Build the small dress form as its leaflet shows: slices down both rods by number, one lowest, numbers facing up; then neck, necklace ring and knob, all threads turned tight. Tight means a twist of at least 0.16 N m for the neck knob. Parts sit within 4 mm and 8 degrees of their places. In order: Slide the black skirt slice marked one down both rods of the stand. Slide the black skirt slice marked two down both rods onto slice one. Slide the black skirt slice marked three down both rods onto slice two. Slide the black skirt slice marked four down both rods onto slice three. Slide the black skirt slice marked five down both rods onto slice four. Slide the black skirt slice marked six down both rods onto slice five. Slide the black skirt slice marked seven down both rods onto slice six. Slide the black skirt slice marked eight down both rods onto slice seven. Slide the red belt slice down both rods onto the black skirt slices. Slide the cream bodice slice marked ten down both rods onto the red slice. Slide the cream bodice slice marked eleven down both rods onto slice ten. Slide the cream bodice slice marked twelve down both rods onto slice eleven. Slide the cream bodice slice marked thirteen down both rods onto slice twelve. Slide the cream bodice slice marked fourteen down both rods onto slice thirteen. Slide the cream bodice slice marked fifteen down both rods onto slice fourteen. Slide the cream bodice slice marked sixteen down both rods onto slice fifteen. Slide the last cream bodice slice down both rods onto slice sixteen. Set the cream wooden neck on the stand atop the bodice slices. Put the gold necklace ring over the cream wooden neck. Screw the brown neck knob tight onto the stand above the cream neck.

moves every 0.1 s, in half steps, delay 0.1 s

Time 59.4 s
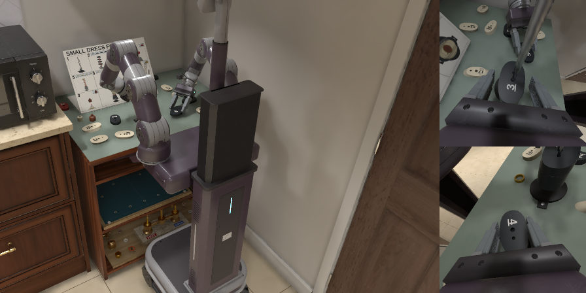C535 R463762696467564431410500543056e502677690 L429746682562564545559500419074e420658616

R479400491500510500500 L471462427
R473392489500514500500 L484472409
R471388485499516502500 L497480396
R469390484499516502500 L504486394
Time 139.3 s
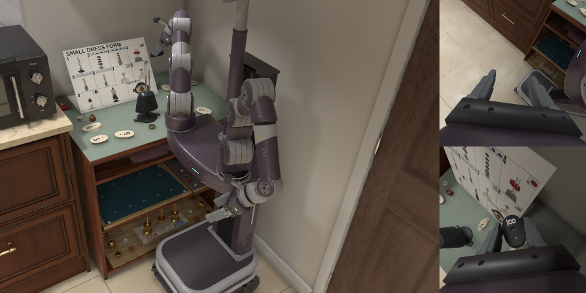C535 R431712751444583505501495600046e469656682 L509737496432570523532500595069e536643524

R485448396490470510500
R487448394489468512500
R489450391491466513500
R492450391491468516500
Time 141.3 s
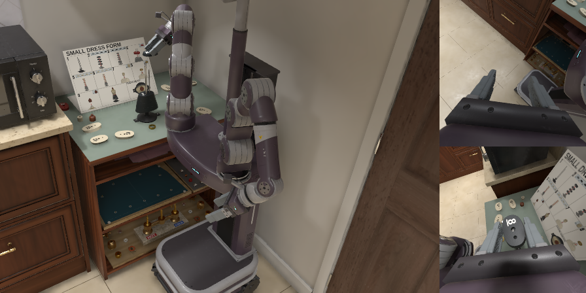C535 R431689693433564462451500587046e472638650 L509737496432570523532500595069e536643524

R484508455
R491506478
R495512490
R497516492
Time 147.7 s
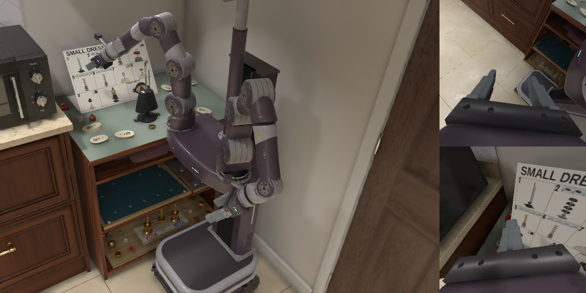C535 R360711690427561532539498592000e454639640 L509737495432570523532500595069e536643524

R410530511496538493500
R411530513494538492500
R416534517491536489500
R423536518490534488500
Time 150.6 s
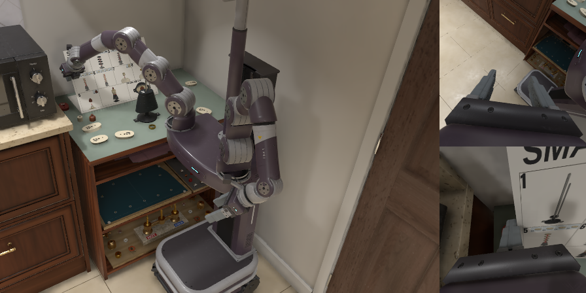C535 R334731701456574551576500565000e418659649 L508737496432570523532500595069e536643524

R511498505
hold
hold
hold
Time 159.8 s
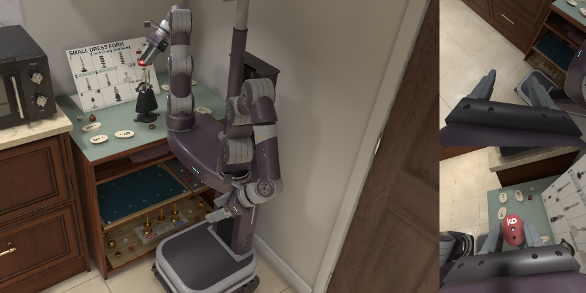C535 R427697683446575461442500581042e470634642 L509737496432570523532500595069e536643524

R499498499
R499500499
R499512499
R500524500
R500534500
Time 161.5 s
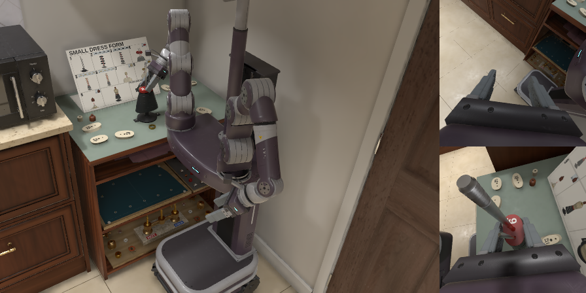C535 R427730684446575461442500581042e467639658 L509737496432570523532500595069e536643524

hold
hold
hold
hold
R512484508
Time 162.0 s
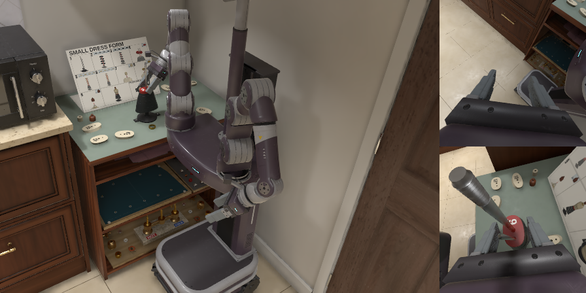C535 R427731683446574461442500581059e467640658 L509737496432570523532500595069e536643524

R525468518
R533464529501506496500
R535470538503514491500
R527484547505524489500
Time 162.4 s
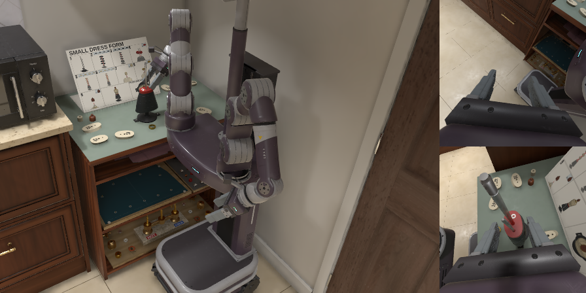C535 R431725687446575463443500582059e469639656 L509737496432570523532500595069e536643524

R517498555508530486500
R506508555509534487500
R499510554510536490500
R495512550507538493500
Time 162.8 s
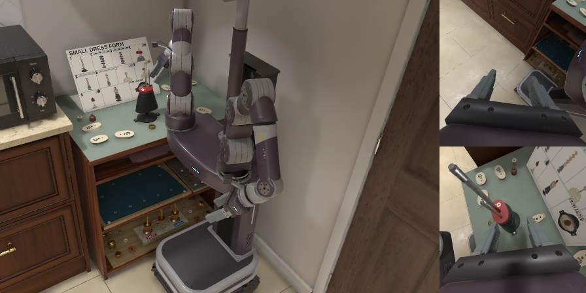C535 R436724698446581478461500592059e471638655 L509737496432570523532500595069e536643524

R495514550507538493500
R494514547507538496500
R497514547508540497500
R501514545506540497500
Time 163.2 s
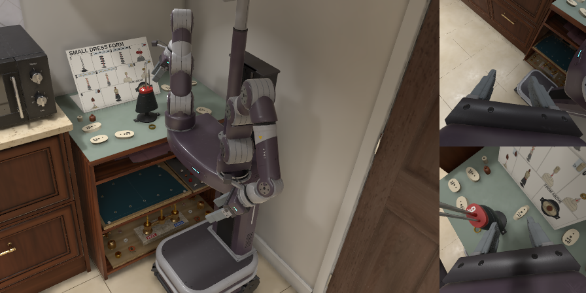C535 R435726709446584496488497599059e471638656 L509737496432570523532500595069e536643524

R504514545506538497500
R506514547507540498500
R507512545506540500500
R510512545506540500500
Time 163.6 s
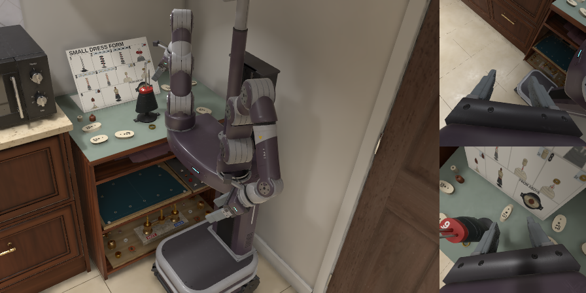C535 R436729719448584515516493598059e471639656 L509737496432570523532500595069e536643524

R513514545506538500500
R514514543506538500500
R517512543507540501500
R518510542507540501500
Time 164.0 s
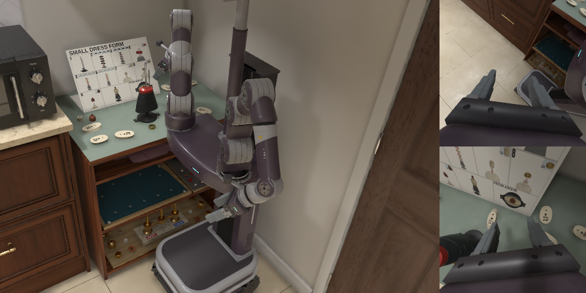C535 R439732729454583531543490590059e470640658 L509737496432570523532500595069e536643524

R520510540504540501505
R520510540504540501500
R521508542504538501500
R521508542506538500500
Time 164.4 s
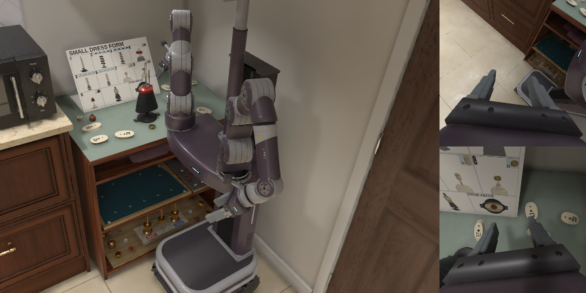C535 R443734738464581546567489573064e470641661 L509737496432570523532500595069e536643524

R523510540506540500500
R524510539504540501500
R524508539504540501500
R524508539504538501500
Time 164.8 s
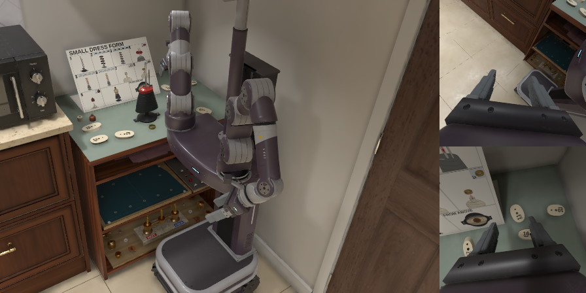C535 R448736747477579557585488551064e468643665 L509737496432570523532500595069e536643524

R524506539504538501500
R525506537503540500500
R525506535503540500500
R525506535504540501500
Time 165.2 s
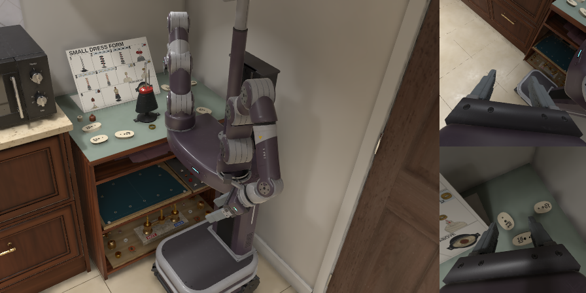C535 R454738755492577563596489525064e466646670 L509737496432570523532500595069e536643524

R527506533504538501500
R525504532504538501500
R525504532504540501500
R524506530504540501500
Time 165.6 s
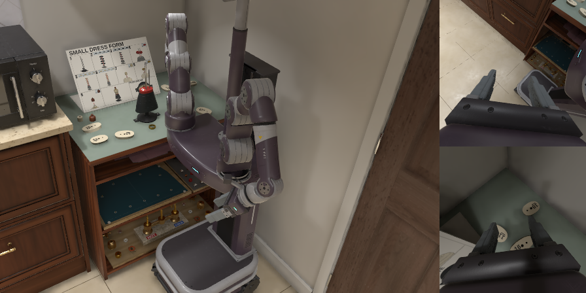C535 R460740762509576564600491497064e464649675 L509737496432570523532500595069e536643524

R525508529503538500500
R526508527504538501500
R526508525506538500500
R525508523504540501500
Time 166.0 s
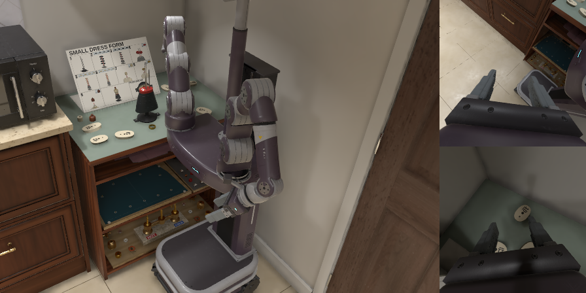C535 R465742769526575561595493469064e461655681 L509737496432570523532500595069e536643524

R525510523504540501500
R523512522504538501500
R525512520504538501500
R525514518504538501500
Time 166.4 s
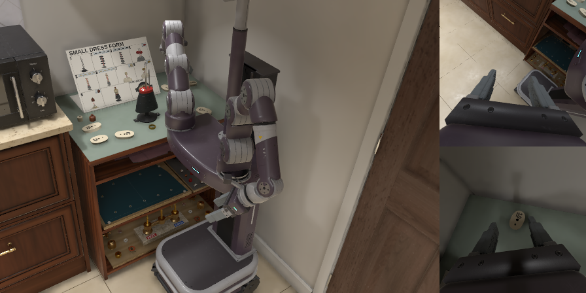C535 R471744774541574553582496443064e459662688 L509737496432570523532500595069e536643524

R523518516504536501500
R516514512503526503500
R510512507503516503500
R509522503503514500500
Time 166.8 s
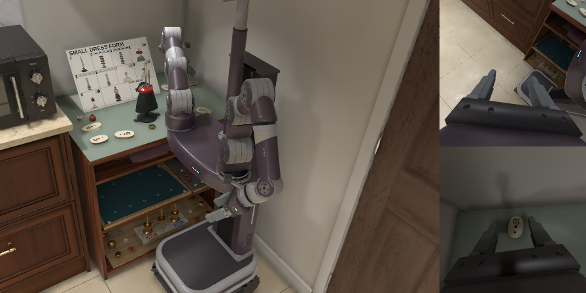C535 R475748778551574543565499424064e458671694 L509737496432570523532500595069e536644524

R507534501503514500500
R504526501
R501508499500502500500
hold
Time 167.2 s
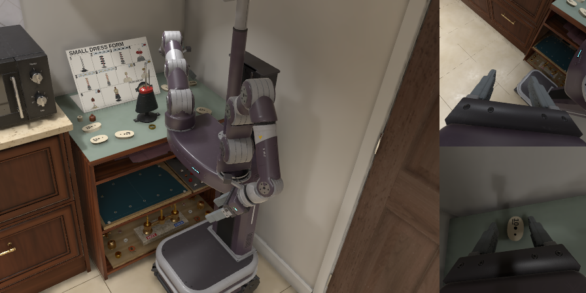C535 R477754779554574539558500419064e458677697 L509737496432570523532500595069e536643524

hold
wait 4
R500496497
hold
hold
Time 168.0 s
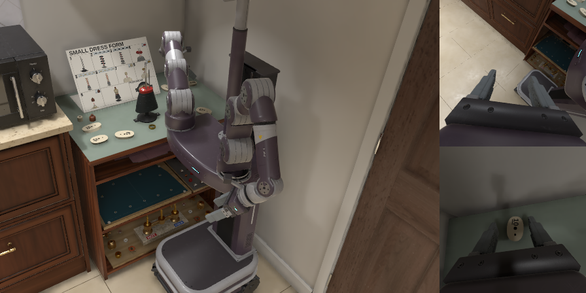C535 R477754779554574539559500419064e458677697 L509737496432570523532500595069e536643524

hold
R506516500
R510534501
R511544502
R509542503
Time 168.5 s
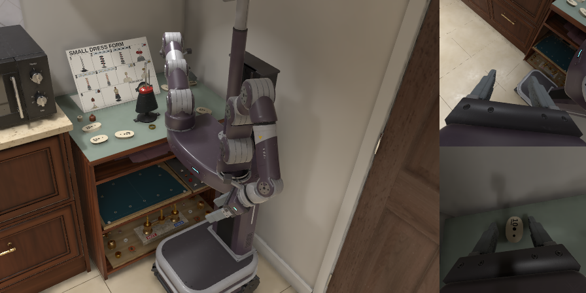C535 R478758779554574539558500419064e458679699 L509737496432570523532500595069e536643524

R506534500
R500522497
R500508497
hold
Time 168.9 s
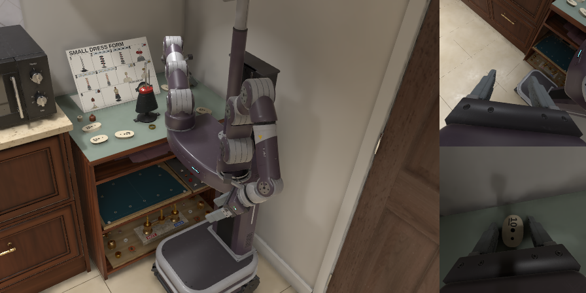C535 R479765780554574539558500419064e459684701 L509737496432570523532500595069e536643524

R500498497
R499498499500502500460
R499498499500502500460
R499498499500500500460
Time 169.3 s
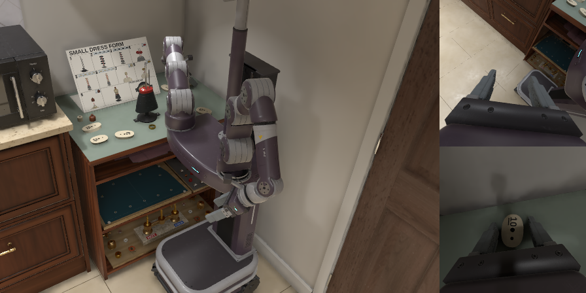C535 R479766779555574539558500419062e458684701 L509737496432570523532500595069e536643524

R500498497500500500490
R500498497500500500490
R500498497500500500490
hold
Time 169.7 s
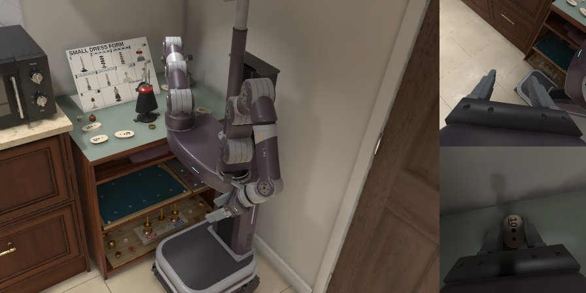C535 R479766779555574538558500418044e458684701 L509737496432570523532500595069e536643524

hold
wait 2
R499476499
R497456497500498500500
R490446493500488500500
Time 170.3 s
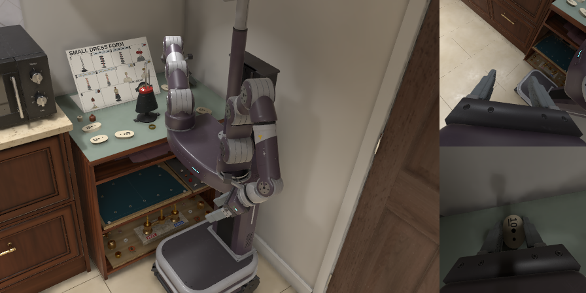C535 R479763780554574539558500419044e458683701 L509737496432570523532500595069e536643524

R481448488501476499500
R474452484500466500500
R470458480499464499500
R470462477499462499500
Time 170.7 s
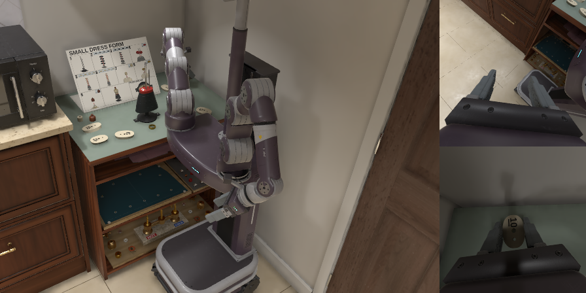C535 R475753777547574549573499431044e459672695 L509737496432570523532500595069e536643524

R468464476497462500500
R467466474497460500500
R468468473497462500500
R469468471499462501500
